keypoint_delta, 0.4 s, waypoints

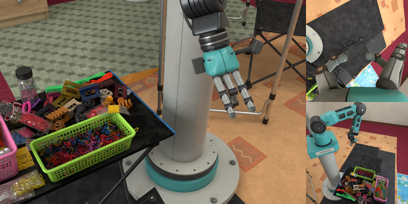R 171 452 576, 30 87 -40, 5 -43 -90, 37, tips 0 -28 107, 19 85 110, 0 23 109, -19 85 110. Camera 714, 1 61 79, 100 -2 0

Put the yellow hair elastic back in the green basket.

R492541534451511525502527547t500504501i500501499m500499500r500501499
